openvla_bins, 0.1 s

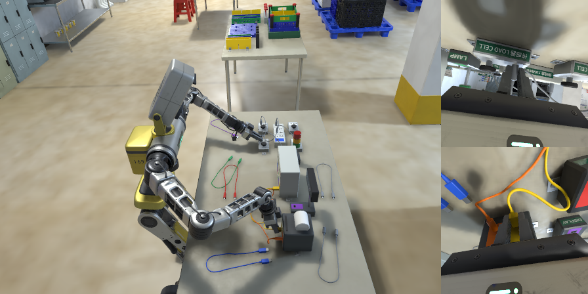R 242 353 1432, 36 76 54, 7 -60 79, 16. L 237 -51 1966, 84 47 27, 8 -61 79, 13. Base. Camera 1208, -7 -80 -60

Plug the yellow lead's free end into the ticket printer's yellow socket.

130 128 127 128 128 128 20 128 128 128 128 128 128 0 128 128 128
